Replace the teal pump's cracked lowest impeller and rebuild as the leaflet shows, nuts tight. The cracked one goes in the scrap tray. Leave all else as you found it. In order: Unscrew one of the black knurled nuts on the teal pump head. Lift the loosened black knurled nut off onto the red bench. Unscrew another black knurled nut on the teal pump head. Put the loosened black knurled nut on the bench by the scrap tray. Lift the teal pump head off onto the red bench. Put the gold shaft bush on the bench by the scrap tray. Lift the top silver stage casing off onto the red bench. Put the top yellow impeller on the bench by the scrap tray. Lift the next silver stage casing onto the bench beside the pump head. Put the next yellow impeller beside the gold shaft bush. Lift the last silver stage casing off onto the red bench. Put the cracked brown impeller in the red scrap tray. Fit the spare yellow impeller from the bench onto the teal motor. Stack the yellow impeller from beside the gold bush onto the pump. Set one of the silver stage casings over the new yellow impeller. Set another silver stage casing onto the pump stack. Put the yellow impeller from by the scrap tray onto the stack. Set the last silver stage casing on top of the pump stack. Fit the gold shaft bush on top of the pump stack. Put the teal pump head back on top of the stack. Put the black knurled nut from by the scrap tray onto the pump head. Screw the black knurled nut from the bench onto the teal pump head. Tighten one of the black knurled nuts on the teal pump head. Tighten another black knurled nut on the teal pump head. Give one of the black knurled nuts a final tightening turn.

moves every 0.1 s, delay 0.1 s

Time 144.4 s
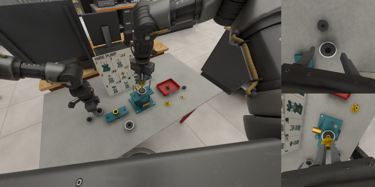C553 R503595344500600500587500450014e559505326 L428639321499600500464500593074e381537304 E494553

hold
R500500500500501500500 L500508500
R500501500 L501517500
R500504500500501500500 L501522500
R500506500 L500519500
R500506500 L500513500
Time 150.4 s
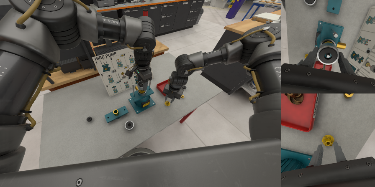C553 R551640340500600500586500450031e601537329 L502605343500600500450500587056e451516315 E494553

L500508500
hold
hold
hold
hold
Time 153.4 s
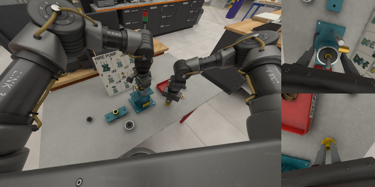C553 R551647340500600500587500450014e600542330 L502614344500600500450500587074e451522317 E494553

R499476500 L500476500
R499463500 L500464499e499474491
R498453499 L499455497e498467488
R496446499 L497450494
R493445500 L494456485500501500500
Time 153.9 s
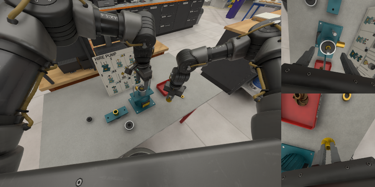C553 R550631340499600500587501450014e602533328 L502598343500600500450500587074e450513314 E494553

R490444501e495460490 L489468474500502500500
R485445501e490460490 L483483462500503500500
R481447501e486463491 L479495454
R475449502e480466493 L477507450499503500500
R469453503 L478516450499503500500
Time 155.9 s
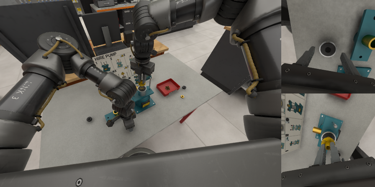C553 R503595344500600500587500450014e559505326 L483639298500600500463500593074e436541322 E494553

hold
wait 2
R500501499500502500500 L500508500
R500501499500503500500 L500517500
R500503500 L500521499
R500505500 L500519500
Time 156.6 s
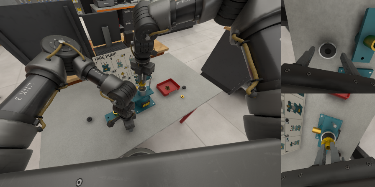C553 R503596344500600500586500449014e559505326 L483643298500600500464500593074e436544323 E494553

R500506500 L500513500
R500505499 L500507500
Le502499500
hold
hold
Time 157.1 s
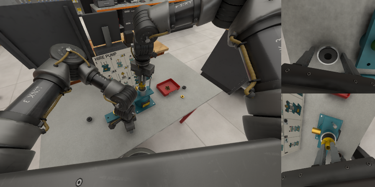C553 R503598344500600500586500448014e559507327 L483648298500600500464500593074e437549323 E494553

L501500500500500500472
hold
L500500500
R500500500
hold
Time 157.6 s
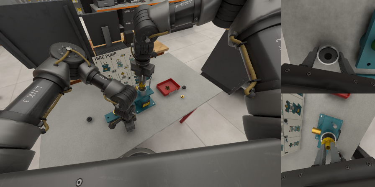C553 R503597344500600500586500448014e559506327 L483648298499600500464500593057e437548323 E494553

hold
R500508500
R500515500
R500518500
R500516500
R500511500
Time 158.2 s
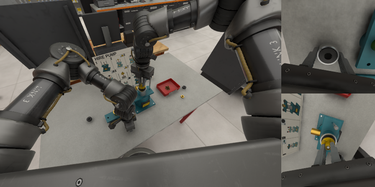C553 R503602344500600500586500448014e559510328 L483648298499600500464500593056e437548323 E494553

R500506500500500500517
hold
hold
hold
R500498499 L500498500
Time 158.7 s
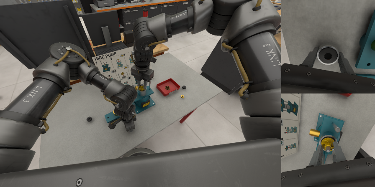C553 R503605344500600500586500448031e558512329 L483648298499600500464500593056e437548323 E494553

R500491499 L500492499
R500482500e501486494 L500483499
R503471500500501500500e505478490 L500470500500499500500
R509464501 L501458501
R524465503500502500500 L501449503500498500500
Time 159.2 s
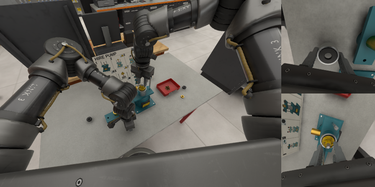C553 R503599344500600500585500448031e559507327 L483642298500600500463500593056e436543322 E494553

R539474505500502500507 L502446504500498500500
R551486507500503500500 L504445508500497500500e492450488
R557495509500503500500 L506445512e492451486
R559501509500504500500 L508447516499497500500e491457485
R558504508500504500500 L509449520499497500500e494462484
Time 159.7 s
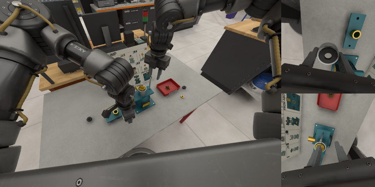C553 R522588347499600500583501444038e577500323 L484616301500600501460499592056e432519318 E494553

R556508508500504499500 L511453526500497500500
R556511508500504499500 L513457532500497500500
R555517508500504500500e539511490 L516465538500497500500
R554522508500504500500 L519472544500497500500
R551527508500504500500 L521481548501497501500e527491495
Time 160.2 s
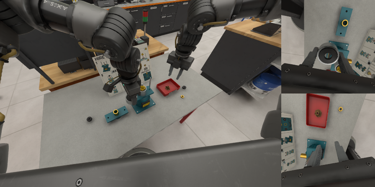C553 R551593351499600500579501439038e601504318 L490593315500600499455501589056e432504311 E494553

R547532507500504499500 L522489549501497500500e535490493
R541539506500504499500 L520500547501498500500e536497496
R536544505500503500500e525537501 L518508543501498500500e534508501
R530549504500503500500e521541502 L512521531e525519507
R524551504500503500500e515539503 L507529519501499500500e513525511
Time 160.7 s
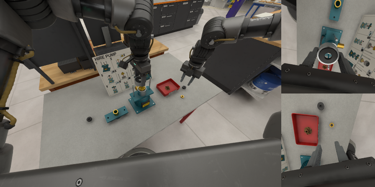C553 R574610354499600500575500434038e615517316 L500589339500600499451501587056e447502310 E494553

R516551503501503499500e511540504 L503532508
R510549501501503499500 L500529502
R506542500501503500500 L499522499
R503534500 L500515499
R501525500 L500508499
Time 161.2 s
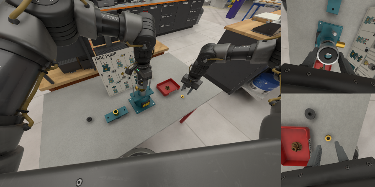C553 R582635355500600500571500430038e620536318 L502602343499600500450500587056e451513314 E494553

R500516500500500500500
R500508500
hold
hold
hold
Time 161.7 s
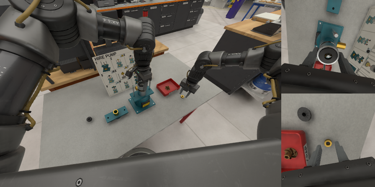C553 R583643355500600500571500429038e620541319 L502604343500600500450500587056e451514314 E494553

R500505500
R500512500 L500501500
R499515499 L500504500
R500513499 L500507500
R500508500 L500509500
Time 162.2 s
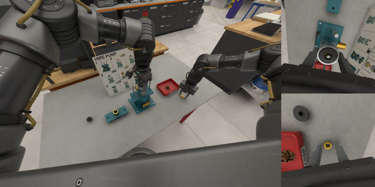C553 R582648355500600500571500429038e619544319 L502605344500600500450500587056e451515315 E494553

R500504500 L500508499
hold
L499501500
hold
R500500500500500500474
hold
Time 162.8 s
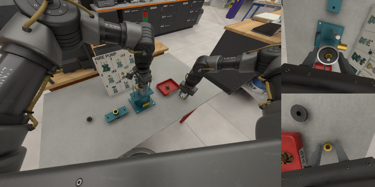C553 R582649355500600500571500429038e619545320 L502608344500600500450500587056e451517316 E494553

hold
hold
hold
hold
L500500500
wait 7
L500500500500500500518
hold
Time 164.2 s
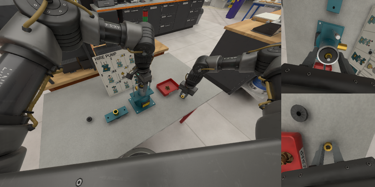C553 R582649355500600500571500429023e619545320 L502608343500600500450500587056e451517315 E494553

hold
hold
R500498500 L500498500
R500491500 L499491500
R499481500 L499481500
R498467500500501500500 L498468499
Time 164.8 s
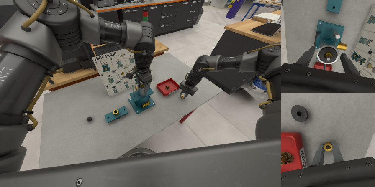C553 R583648355500600500571500429023e619544319 L502607343499600500450500587074e451516315 E494553

R497455499500502500500 L495461496500500500503
R494447498500503500500 L484463489
R490444498500503500500e499466494 L472473481
R485445498499503499500 L459487475e453484495
R479445498499504499500 L451499471e445491496
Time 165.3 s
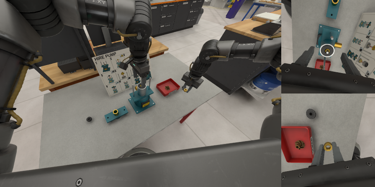C553 R580626355499600501568501427023e621532316 L496591340499600500450499587077e443505311 E494553

R472449496499504499500 L449509469e444499497
R467452495500504500500e479463501 L452517470e448506497
R462457494500504500500e473464502 L456526471e454513499
R458463493499504500500e468464503 L460535474e461520502
R452469493499504500500e463468505 L466544479e470527506
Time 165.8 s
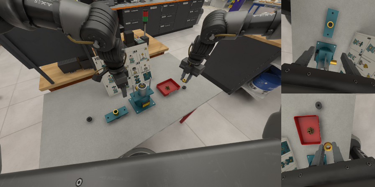C553 R566601353500600501563501422023e613514316 L473595325500600501450499587077e417505310 E494553

R449474493500504500500e462474506 L474549484
R446480493500504501500e461483508 L482552489
R446485492500504501500e459488510 L488550492
R445489491499504500500e457491510 L493544495
R444493491500504500500e454494510 L497535498
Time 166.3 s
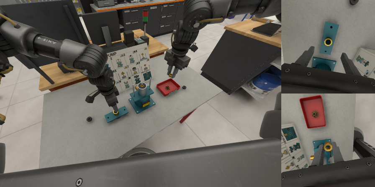C553 R541588349500600500557500418023e593502320 L461620317499600500450500587077e408521314 E494553

R441496491500504500500e452498509 L499525499
R443500492500504501500e452501508 L499516499
R446506492500503501500e453505507 L500508499
R453512493500502501500
R466520495500502500500
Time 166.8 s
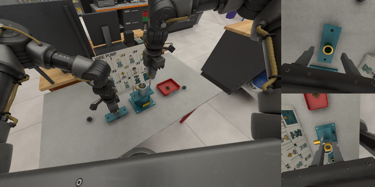C553 R512587345500600500551500414023e569501324 L460632317499600500450500587077e408531317 E494553

R480523497
R492521499
R499514500
R501507500
L500500500
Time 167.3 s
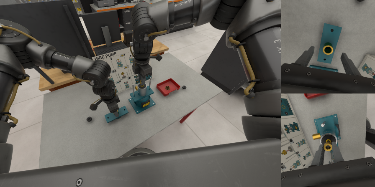C553 R502597344500600500550500413023e559508327 L460632317499600500450500587077e408531317 E494553

hold
hold
L500501500
L500507500
R501501500 L500516500
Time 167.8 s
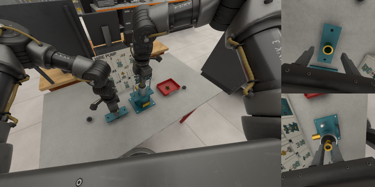C553 R502598344500600500550500413023e559509328 L460632317499600500450500587077e408531317 E494553

R500503500 L500525500
R500505500 L500529500
R500505500 L500526500
R500505499 L500520500
L500511500
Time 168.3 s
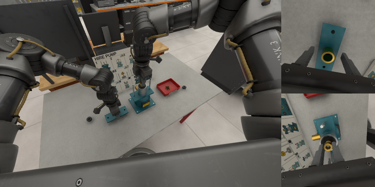C553 R502599344500600500550500413023e559510328 L460643317499600500450500587077e409541318 E494553

L500505499
R500500500
L500500500
L500500500500499500470
hold
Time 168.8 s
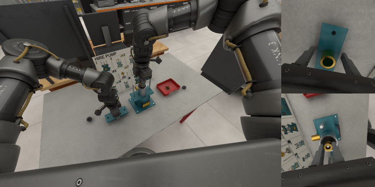C553 R502600344500600500550500413023e559510329 L460646317499600500450500587077e409544319 E494553

L500500500500500500500
hold
L500499500
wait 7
R500502500
R500505500
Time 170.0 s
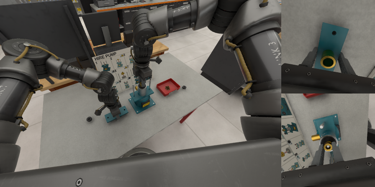C553 R502600344500600500550500413023e559510328 L460646317499600500450500587058e409544319 E494553

R500506499
R500504499500500500515
hold
R500501500
hold
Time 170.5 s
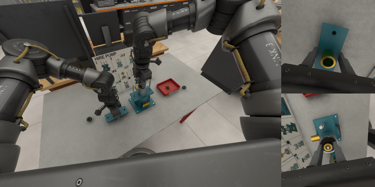C553 R502602343500600500550500413037e559512329 L460646317499600500450500587058e409544319 E494553

R500499500 L500497500
R500492499 L500491500
R501483500 L501482499
R508473502500496501500 L501469499e498473497
R516468505500491501506 L501457500e497462494
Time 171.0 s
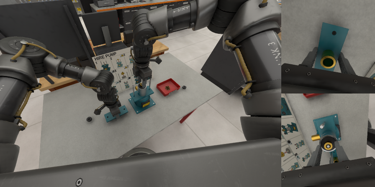C553 R502599343500600500550500413038e559510328 L460643317499600500450500587058e409542318 E494553

R531472511500486500500e526478489 L502448501e496457491
R544481516500482499500e533483490 L504445502e497457489
R551490520500479500500e539489492 L506444504e500456488
R553497521500478500500e539495493 L509445505e502457486
R554501521500476500500e537498492 L512445507e505459486
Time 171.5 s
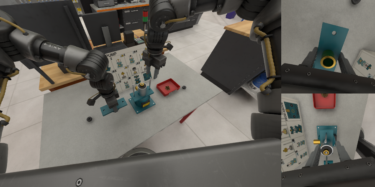C553 R519588350500600500570500429044e573501324 L461619318500600500450500587058e408522314 E494553

R553502520500475500500 L515446508e508462486
R553504520500474500500 L519448511e514465487
R553507520501473500500 L523451514e519469489
R553510520501472500500e529509496 L529456518e527474492
R552513520501472499500e527514499 L534462521e534478494
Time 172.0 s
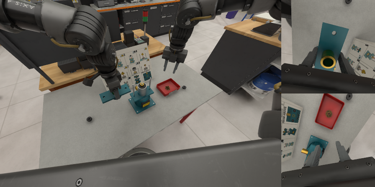C553 R546590360499600500594501466044e590501320 L469593323499600500450500587058e413503308 E494553

R551517520500472499500e526520501 L539470525e542484497
R549521519500472500500e523522501 L542478527e547491500
R548526518500472500500e522525502 L544487528e552495499
R545530518501472500500e519526503 L544496527e554500499
R540535516501473500500e516529505 L539508524e547509503
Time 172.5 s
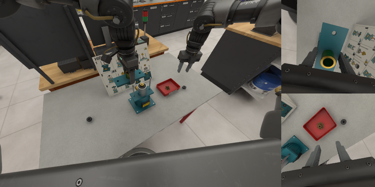C553 R571599370499600499599501514044e603511320 L489579335499600499450500587058e435496306 E494553

R536540514501474499500e513533506 L531519519e536517507
R530546511501475499500e512539507 L518527512e521520509
R524549510500476499500e509542507 L507529506e508519509
R517549507500479500500e505539507 L501522502e500515508
R512547504501482500500e503537506 L499515500e499509505
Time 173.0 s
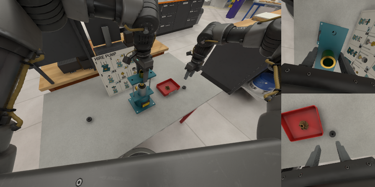C553 R588620377500600499583501555044e609529323 L502588343499600500450500587058e451503309 E494553

R507540502501486500500e501530504 L499506499e499503502
R504533500501490500500 Le499500500
R501523500501493500500
R500516500500496500500
R499507501500498500500
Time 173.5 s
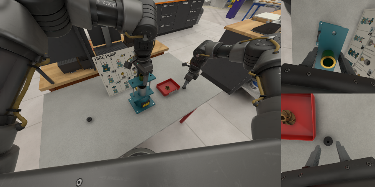C553 R592640378500600500568500573044e609543325 L502593343499600500450500587058e451506311 E494553

hold
L500499499
R500499499
hold
hold
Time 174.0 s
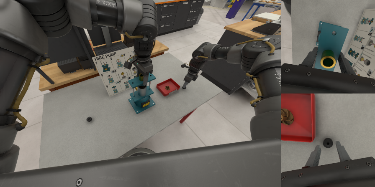C553 R592642378500600499567501574044e608544326 L502593343499600500450500587058e451506311 E494553

hold
L499499500
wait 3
R500507499 L500499499
R500514499 L500500499
R500518499 L500502500
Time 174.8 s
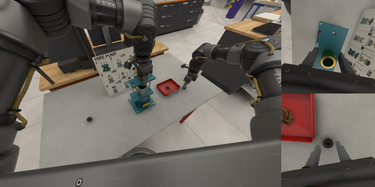C553 R592643378500600499567501574044e609544326 L502593343499600500450500587058e451506311 E494553

R500515501 L500504500
R500510500 L500505499
R500505500 L500504499
L500502499
hold
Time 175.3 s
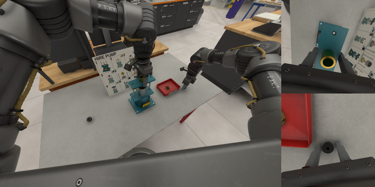C553 R592649378500600499567501574044e607549327 L502595343499600500450500587058e451508311 E494553

hold
R500500499500500500475
hold
hold
R500499500
hold
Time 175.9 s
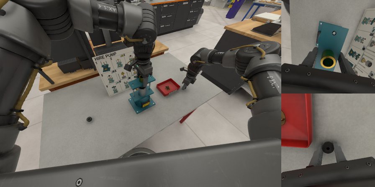C553 R592649378500600499567501574030e607549327 L502596343499600500450500587058e451508312 E494553

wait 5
R499499499
hold
hold
hold
L500503500
L500508500
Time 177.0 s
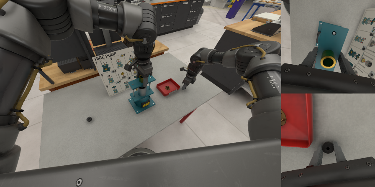C553 R592649378500600499567501574030e607549327 L502596343499600500450500587058e451508312 E494553

L500510499
L500507499
L499504499
L499503499500500500518
hold
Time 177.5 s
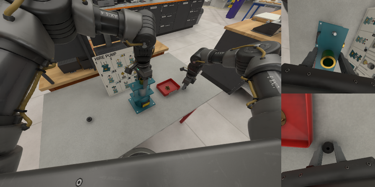C553 R592649378500600499567501574030e607549327 L502600343499600500450500587058e451510313 E494553

hold
hold
R500498500 L500499500
R500491500 L500492500
R500481500500499500500 L500482500
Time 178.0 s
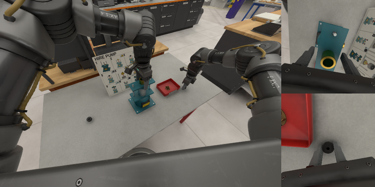C553 R592649378500600499567501574030e607549327 L502600343499600500450500587076e451511313 E494553

R499466499500494500500e509483495 L500470500
R498453499500489500500 L498462498
R495445498500484500500 L489462495e490473487
R491441497500480500500 L478466491500501500468
R486441495500477500500 L463477485
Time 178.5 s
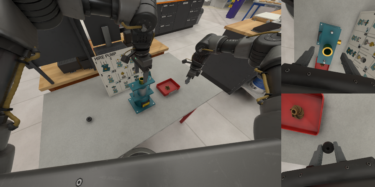C553 R591628378500600500553500585030e610538324 L499584342499600500450500587076e449502308 E494553

R482443494499476500500 L453486481500502500500
R477445492499475499500 L446494479
R472448490500473499500 L445499479500502500500e443492490
R466452488500472500500e483460493 L446503478499502500500e444495488
R461456486499471500500e479461494 L446505478499502500500e446499486
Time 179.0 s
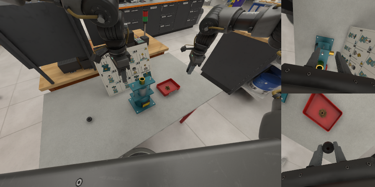C553 R580600374500600501512499599030e608519321 L475579333500600501453499588044e425494304 E494553

R456463484499471500500e477467495 L447508478499502500500e447503486
R452468483499471500500 L446511479e448506484
R449475482500471500500 L448515479500502500500e451509484
R447480481500472500500e471477498 L449519480500502501500e453512483
R445486480500472501500e467477497 L451524480500502501500e456516484
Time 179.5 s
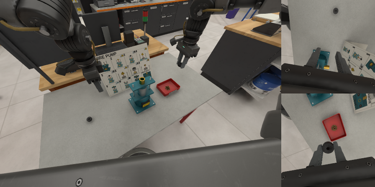C553 R557584366501600500462500592030e597503319 L449585322500600501456500590044e398496297 E494553

R444490479499473501500 L453528481499502500500e458521485
R443494480499475501500 L457534483499503500500e462525488
R443498480500476500500 L461539484
R446505481500478500500 L466544486500502501500
R452511483500481500500 L471547488500502500500
